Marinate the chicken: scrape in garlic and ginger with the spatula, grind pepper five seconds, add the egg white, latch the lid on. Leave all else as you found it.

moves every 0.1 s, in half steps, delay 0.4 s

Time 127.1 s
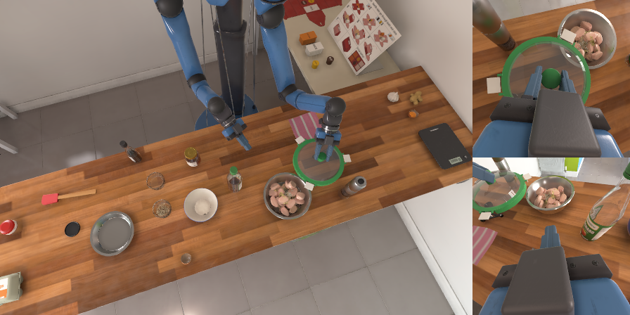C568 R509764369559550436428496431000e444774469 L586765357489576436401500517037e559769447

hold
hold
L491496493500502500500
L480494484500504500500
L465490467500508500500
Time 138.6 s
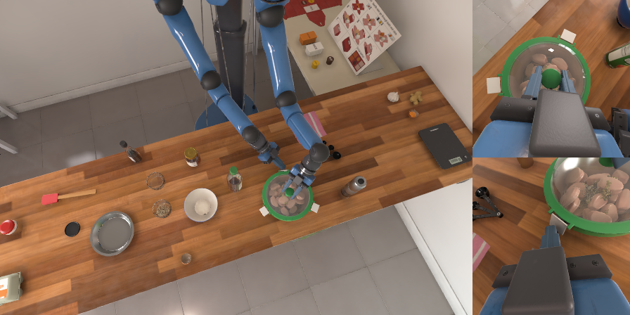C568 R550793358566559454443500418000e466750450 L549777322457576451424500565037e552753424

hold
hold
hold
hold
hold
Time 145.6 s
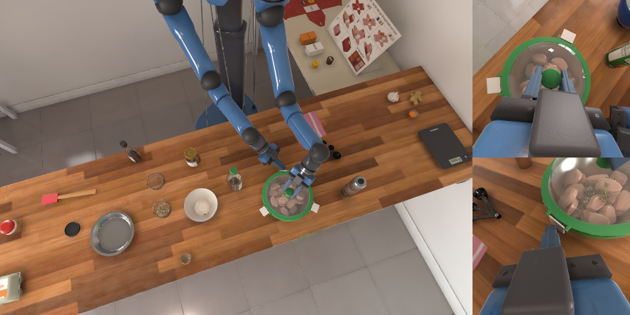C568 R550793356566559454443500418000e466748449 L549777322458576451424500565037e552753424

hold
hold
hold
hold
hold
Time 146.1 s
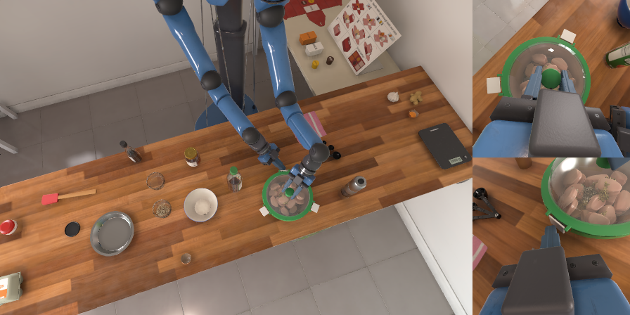C568 R550793356566559454443500418000e466748449 L549777322458576451424500565037e552753424

hold
hold
hold
hold
hold
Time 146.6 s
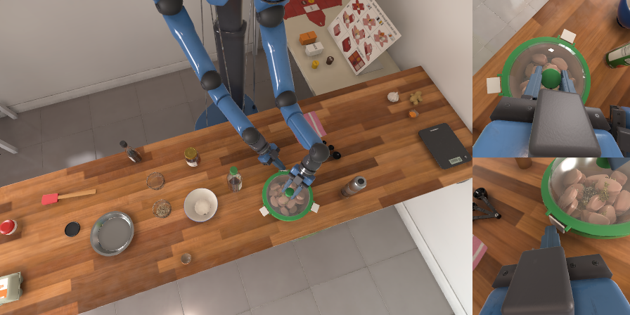C568 R550793356566559454443500418000e466748449 L549777322458576451424500565037e552753424

hold
hold
hold
hold
hold
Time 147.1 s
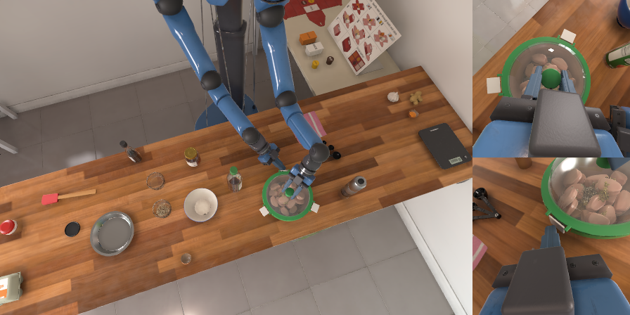C568 R550793356566559454443500418000e466748449 L549777322458576451424500565037e552753424

hold
hold
hold
hold
hold
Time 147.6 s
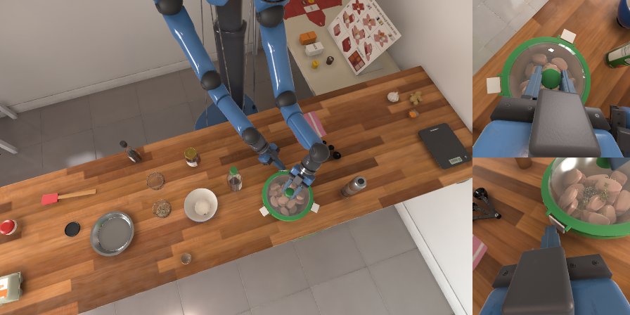C568 R550793356566559454443500418000e466748449 L549777322458576451424500565037e552753424

hold
hold
hold
hold
L500500500500500500500
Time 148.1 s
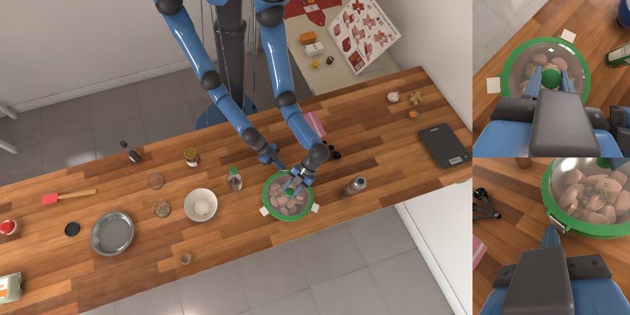C568 R550793356566559454443500418000e466748449 L549777322458576451424500565037e552753424

hold
hold
L500500500
L500498502
hold
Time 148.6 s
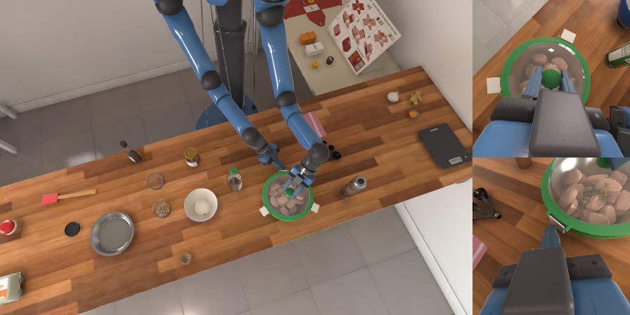C568 R550793356566559454443500418000e466748449 L549777322458576451424500565037e552753424

L500498500
hold
hold
L500498500500500500523
hold
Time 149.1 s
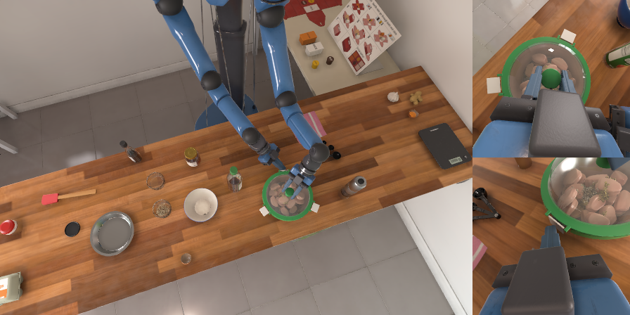C568 R550793356566559454443500418000e466748449 L550777322457576451424500565037e552753424

hold
hold
hold
hold
L498504502
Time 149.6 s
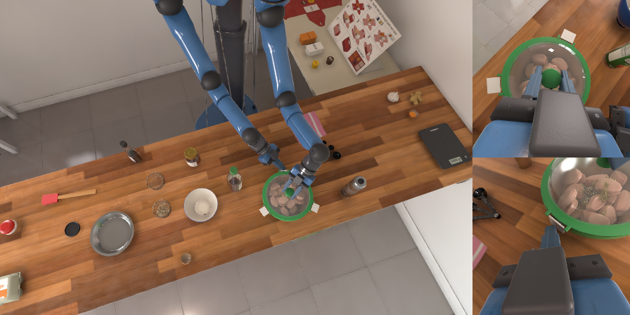C568 R550793356566559454443500418000e466748449 L549777321457576451424500565037e552753424

L498508502
L500506500
L500504500
hold
hold
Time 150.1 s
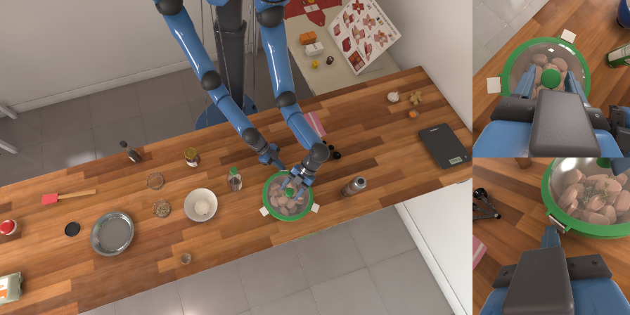C568 R550793356566559454443500418000e466748449 L549777322458576451424500565060e552753424

R500500502 L500500502
R499494512 L505492506
R498484522 L509482513
R498462524 L518462524
R494438521 L525444532
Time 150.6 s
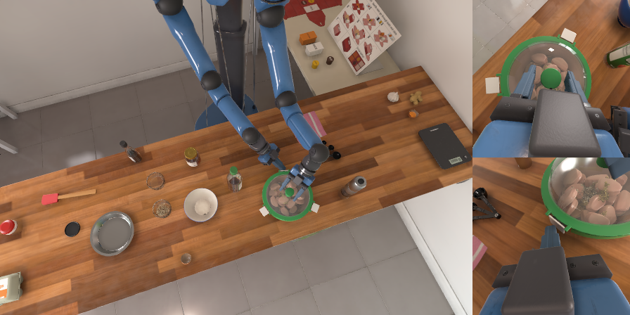C568 R550793356566559454443500418000e466748449 L549778322457576451424500565060e552753424

R473428515500502500500 L525432528
R447430509500504500540 L522432520500500500460
R418438506500506498540 L524446504498494502460
R398448504500510498540 L533466487494488505460
R388458504500512500540 L551488465488480505500
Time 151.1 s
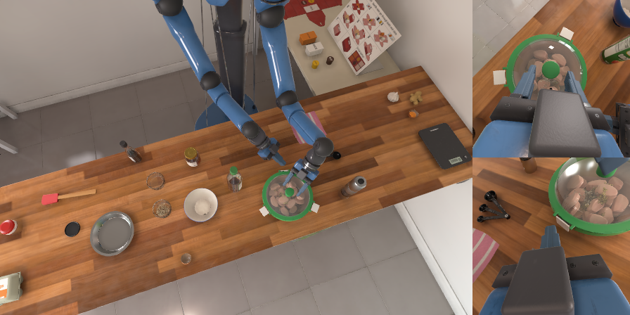C568 R549785361566559454443500418000e464754453 L553770326458576451424500565060e554754426

R386464507500514500540 L567510447485474507460
R384474507500516500540 L571536439485472509466
R382480505500518500540 L566556438485472509500
R380482505498520500539 L553562447487476507500
R378484505498520500500 L538558458490480505500
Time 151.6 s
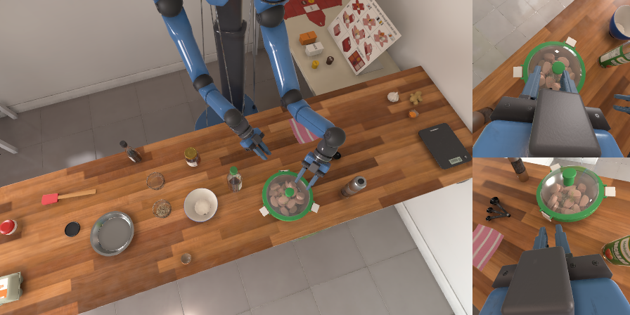C568 R526769363563558448437500423026e453764458 L563758325461572443419501558035e559751425

R376488506500520500500 L524542474492486503500
R376488508500522500500 L513526487496492500500
R378488507498524498500 L507524493498496500500
R378488507498526498500 L502526498
R376488510500526500500 L500534500
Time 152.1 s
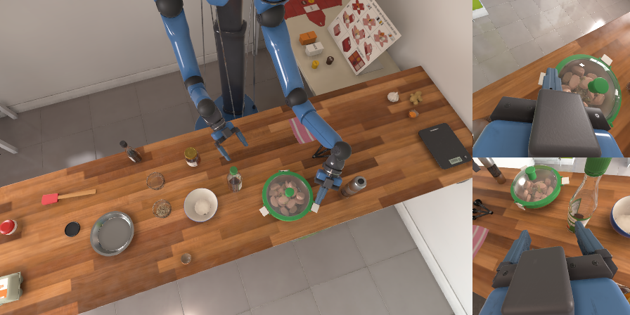C568 R493762365553557437424499435094e440772465 L579772310470562427408500538000e563748424

R376488510498528500500 L500540500
R374486510498530500500 L506534499
R376484510498530500500 L510522499
R388482508498528500500 L506518499
R404484509500524500500 L500522502
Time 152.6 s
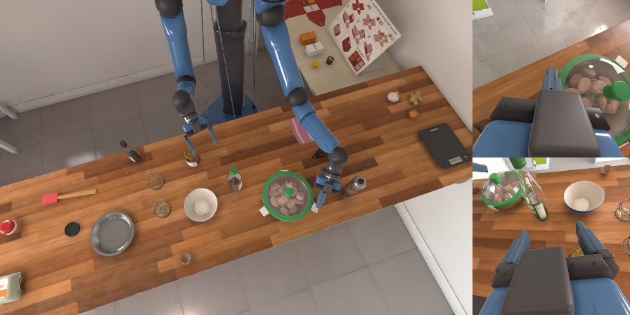C568 R459759367538556427411499454094e430777472 L581780308472560425406500535000e563748424

R434490506500518500500 L496520504
R460494502500512500500 L493518507
R480498502 L493512509
R494498501 L495508509
hold
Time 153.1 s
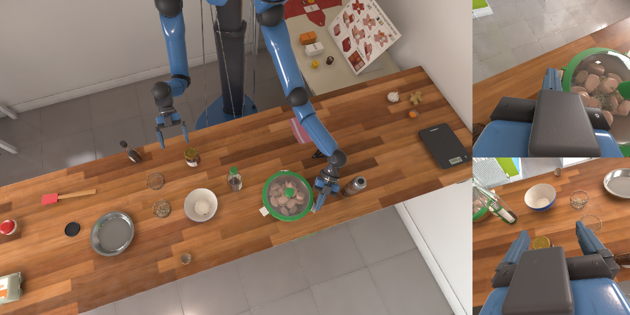C568 R428754370518555418402499478094e422778475 L582787308472560425406500535000e564747423

L498502502
hold
hold
hold
hold
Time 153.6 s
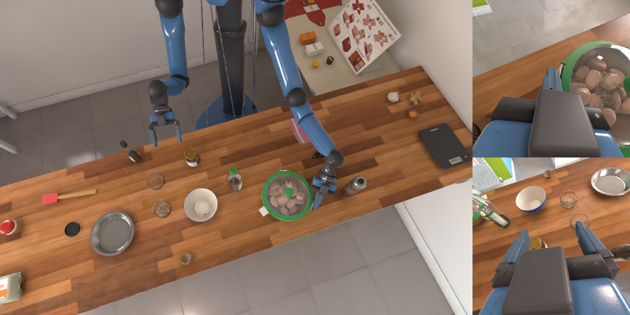C568 R422753371514555417401499483094e421778475 L580790309472560425406500534000e562750425

hold
hold
L507492493
L517480488
L519454488
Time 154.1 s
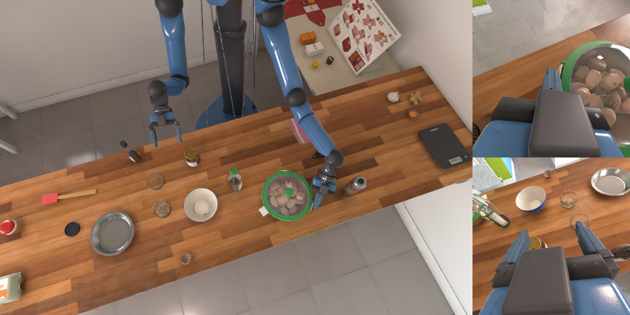C568 R422754370514555417401499483094e421778475 L580790309472560425406500534000e562750426

L509432491500498500500
L483428494504492500500
L451434493510486499500
L421448491514482499500
L399462489516478499500
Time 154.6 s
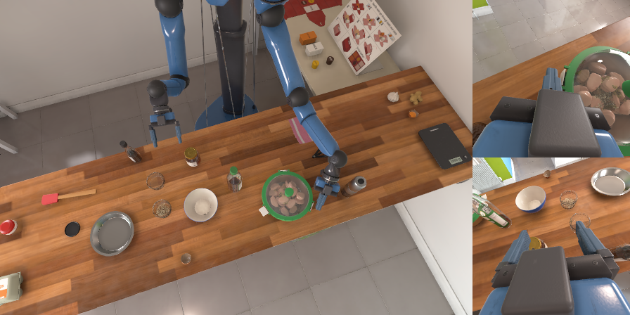C568 R422754370514555417401499483094e421778475 L583785307472560425406500535000e564746423

L389476490518476498500
L387488493518474498500
L387500493518472500500
L389510492520470500500
L393524496522468498500
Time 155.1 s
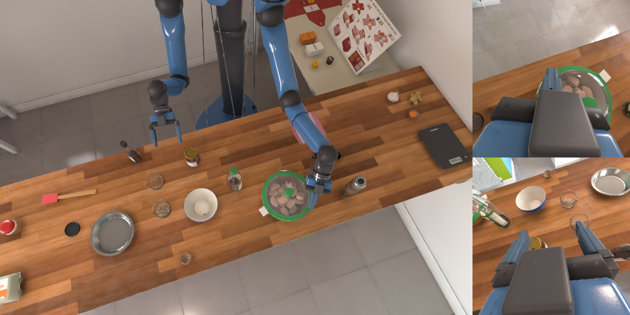C568 R422754370514555417401499483094e421778475 L567769305483568428402498521000e553749421

L399536497524466498500
L426548499520472500500
L454552502514480501500
L480552502508490499500
L494544501502498500500
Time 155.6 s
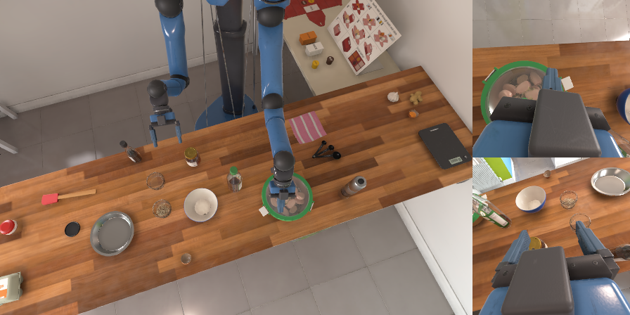C568 R422754370514555417401499483094e421778475 L536771303503580441400498492000e533745415

L494530499
L490520499
L494520503
L501526506
L509520507
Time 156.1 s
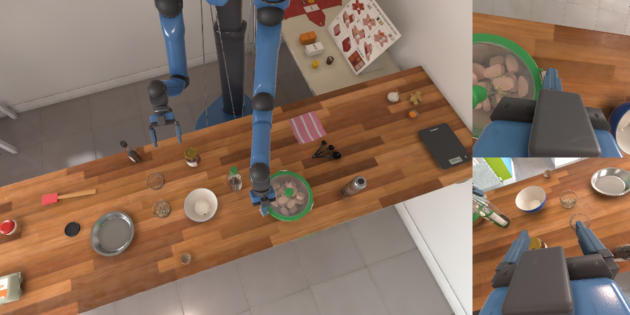C568 R422754370514555417401499483094e421778475 L524785303512587452403500476000e524738411

L511510507
L509502505
hold
hold
hold
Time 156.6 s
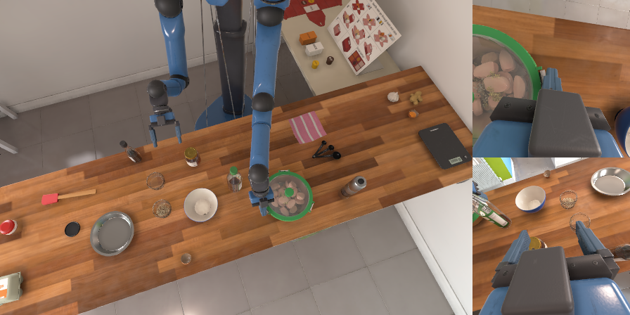C568 R422754370514555418401499483094e421778475 L524790304512587451403500476000e524740412

hold
hold
hold
hold
hold
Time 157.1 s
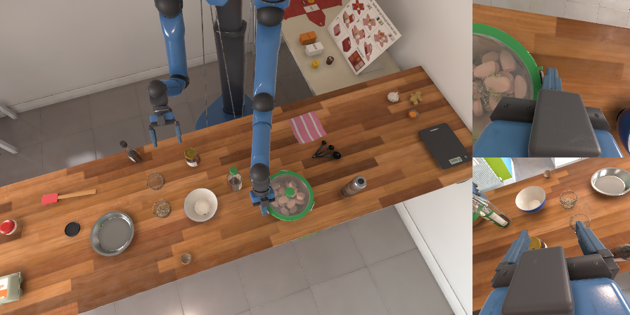C568 R422754370514555417401499483094e421778475 L524790304512587451403500476000e525741412

L496492496
L489480493
L489452493
L496432500
L514420517496498498500
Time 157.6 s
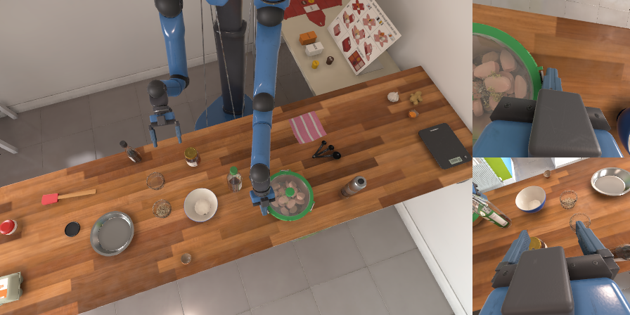C568 R422754370514555417401499483094e421778475 L525790304512587451403500476000e525741412

L536418537494496499540
L553426555492496499540
L562434566490498497540
L569444572492498497540
L573452573492496497540
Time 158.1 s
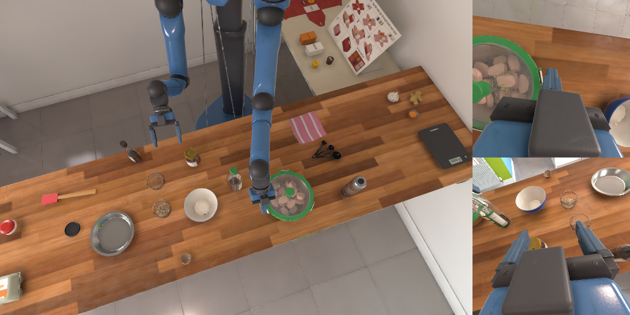C568 R422754370514555417401499483094e421778475 L524776304513586450403500476000e524740412

L574462577492496497540
L574468579492496497540
L576470579490496497540
L578474581489496495536
L578478583491496495500
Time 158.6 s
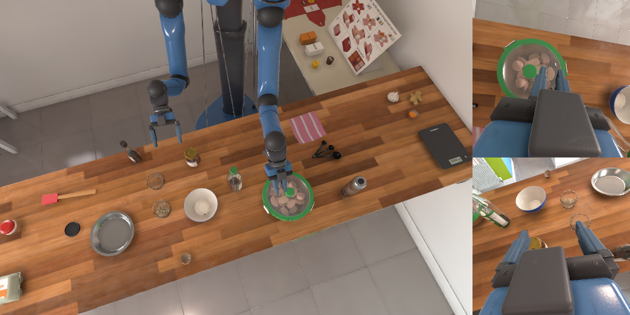C568 R422754370514555417401499483094e421778475 L541758323516581443404500473029e532755423

L578480581490496497500
L578480581490496497500
L578480579490496497500
L571482572489496495500
L560484561489496495500
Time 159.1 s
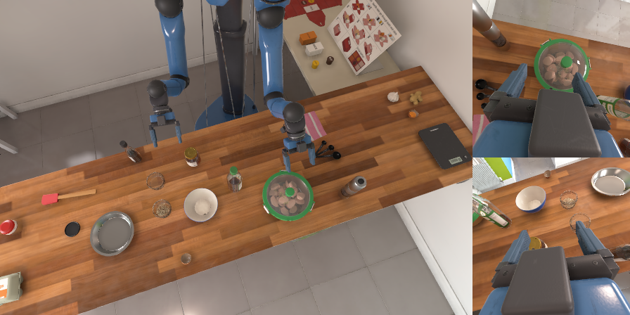C568 R422754370514555417401499483094e421778475 L562750345521574436405500470094e541766435

L542488542492496499500
L524492524496498498500
L511498511
hold
L500500500
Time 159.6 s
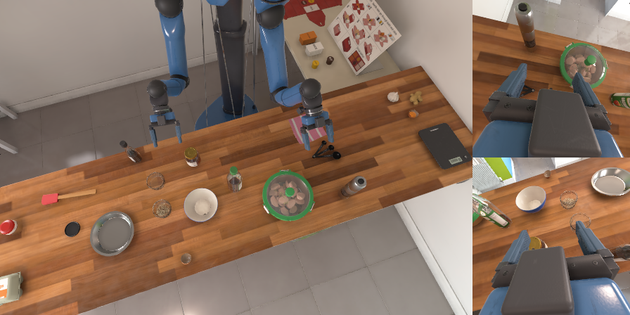C568 R422754370514555417401499483094e421778475 L581745366525566429406500467094e549772448

hold
hold
hold
hold
hold
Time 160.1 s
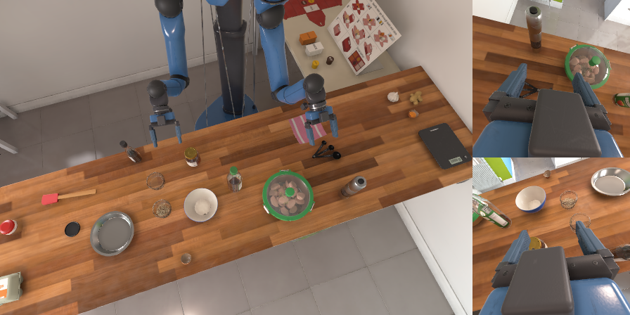C568 R422754370514555417401499483094e421778475 L585744369526564428406500466094e551773450

hold
hold
hold
hold
hold
